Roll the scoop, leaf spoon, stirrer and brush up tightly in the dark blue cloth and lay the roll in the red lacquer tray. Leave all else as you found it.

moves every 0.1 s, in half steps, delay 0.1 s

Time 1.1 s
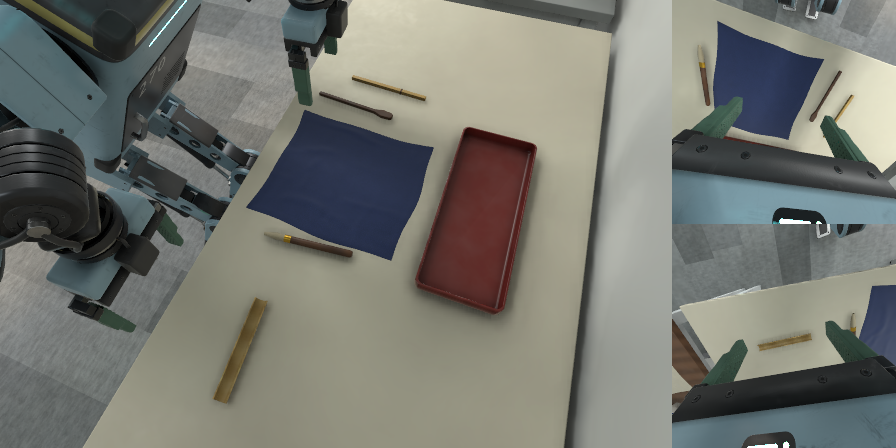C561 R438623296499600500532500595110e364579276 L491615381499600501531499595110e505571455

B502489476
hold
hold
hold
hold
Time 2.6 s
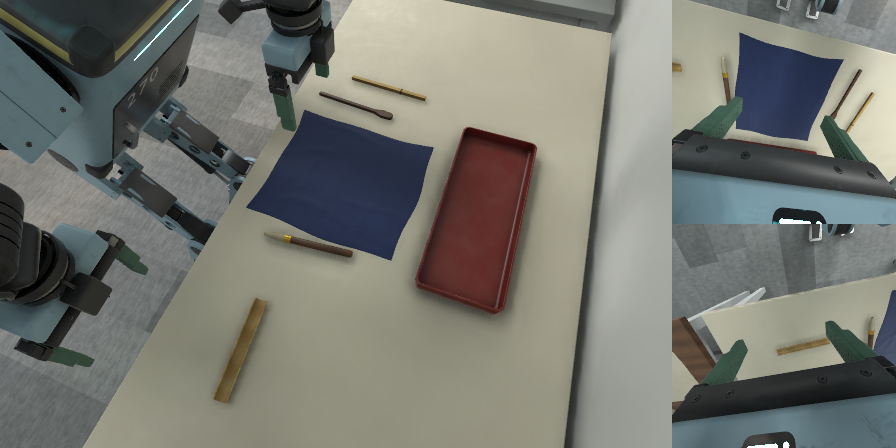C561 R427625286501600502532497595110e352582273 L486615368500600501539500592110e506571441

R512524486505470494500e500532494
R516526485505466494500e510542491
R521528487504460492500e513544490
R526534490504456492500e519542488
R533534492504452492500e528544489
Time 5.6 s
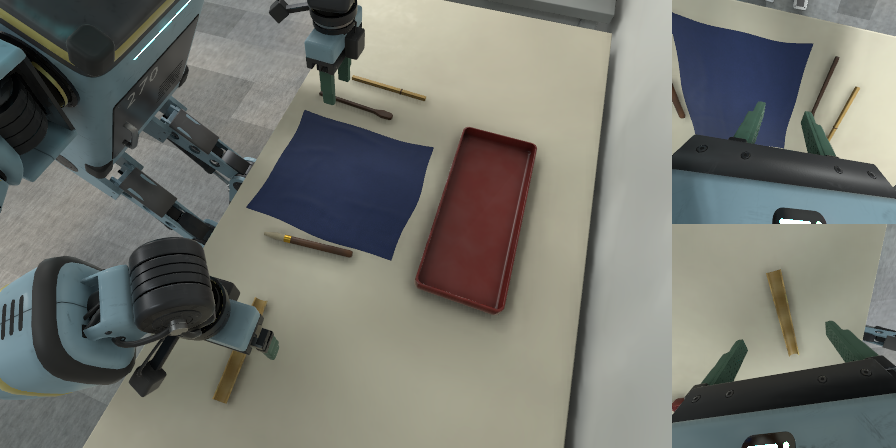C561 R459646283500600500405500530110e385603265 L498633393500600500542500591048e513582465

L538574576499504498500
L529564560
L519548542500502500500
L511526522
hold
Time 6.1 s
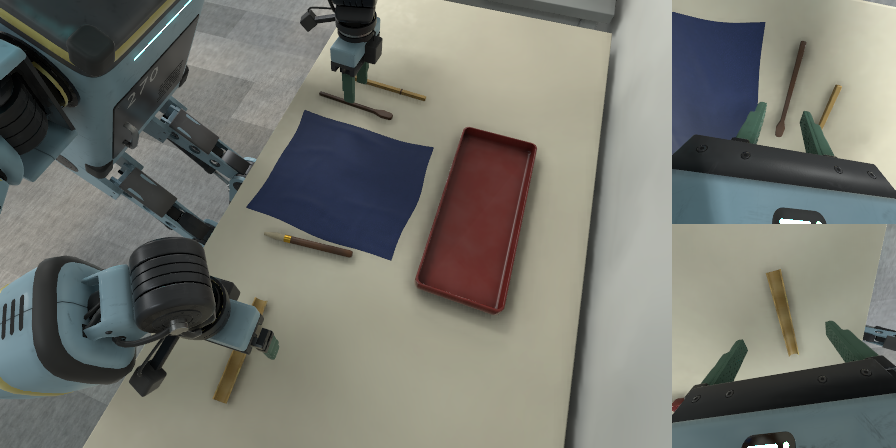C561 R459646283500600500405500530110e385604265 L506650409500600499545501590048e512592485

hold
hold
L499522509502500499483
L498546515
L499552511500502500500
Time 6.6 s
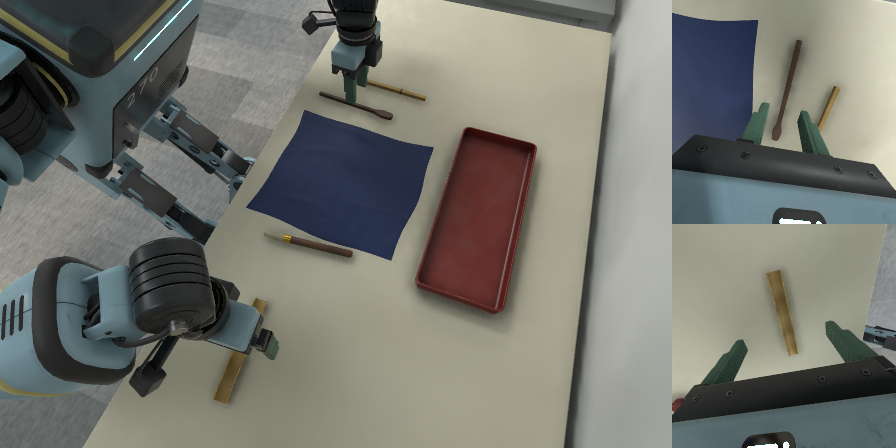C561 R459646283500600500405500530110e385604265 L506651410500600500545500589041e512593486

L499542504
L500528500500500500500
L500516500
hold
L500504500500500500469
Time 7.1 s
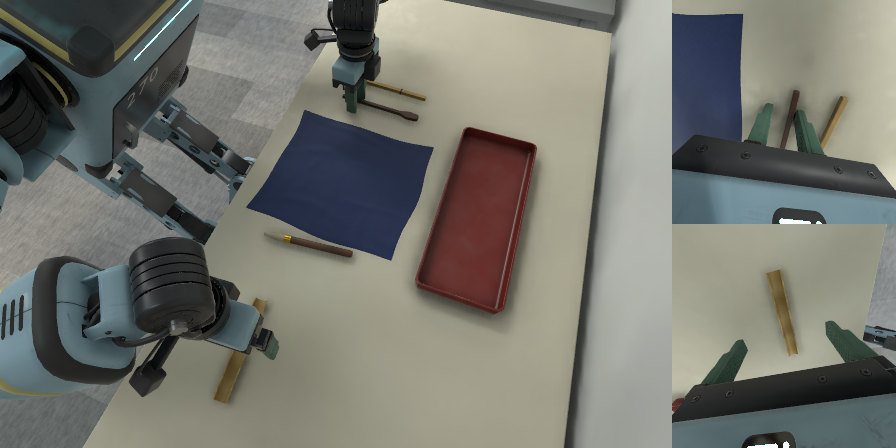C561 R459646283500600500405500530110e385604265 L506661411500600500545500589031e512598487

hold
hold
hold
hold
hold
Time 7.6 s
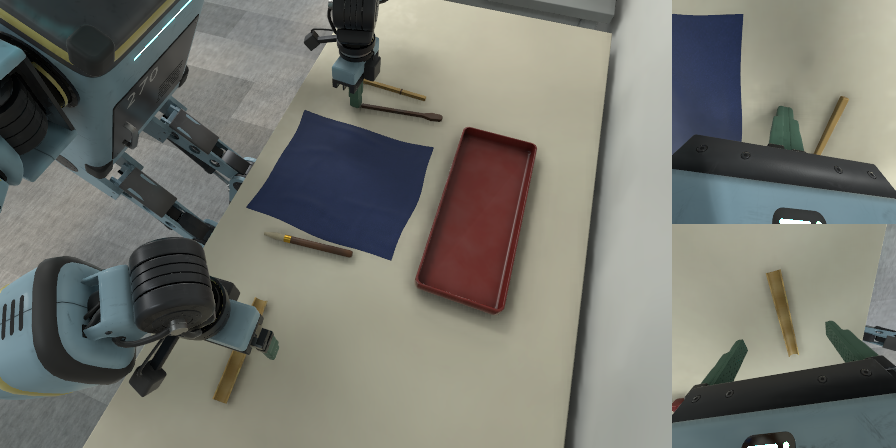C561 R459646283500600500405500530110e385604265 L506661411500600500545500589000e512598487

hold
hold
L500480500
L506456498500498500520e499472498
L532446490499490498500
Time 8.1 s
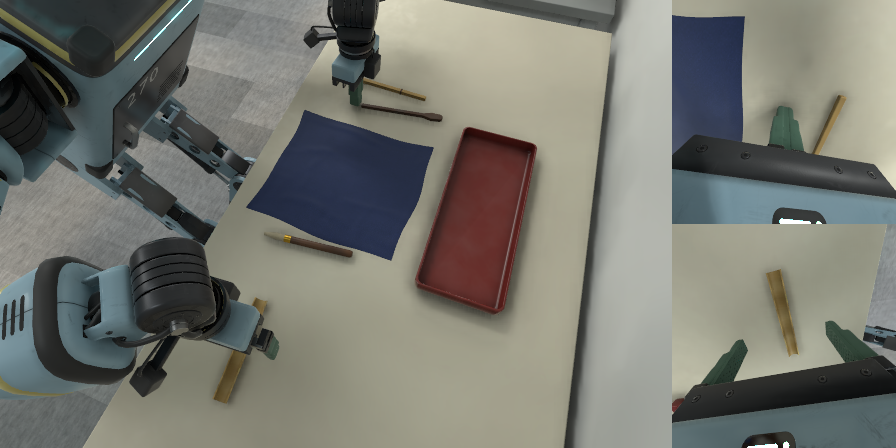C561 R460646283500600500405500530110e385604265 L506658411500600500545500589000e512598487

L561456481500482500540
L583470472500474500533
L595478468500472500500
L582486474500480500500
L557490482
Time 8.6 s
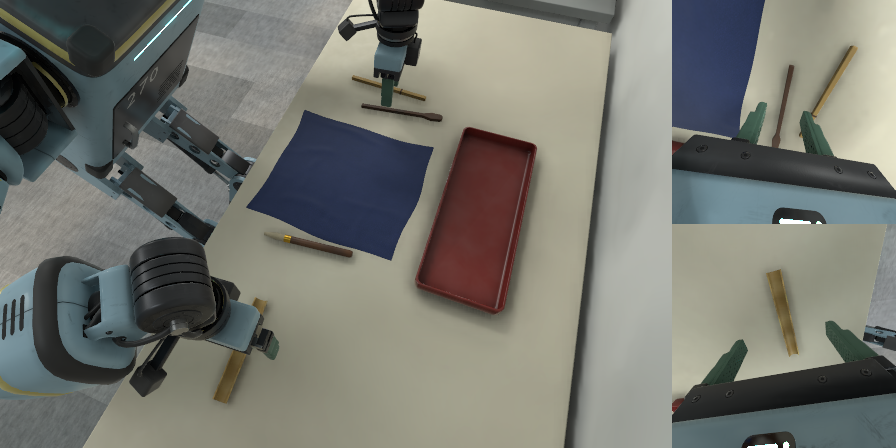C561 R460646283500600500405500530110e385604265 L525649405500600501527500596048e513593481

R500500500 L529496491
L510498497
L502500499
hold
L500504500500500500483
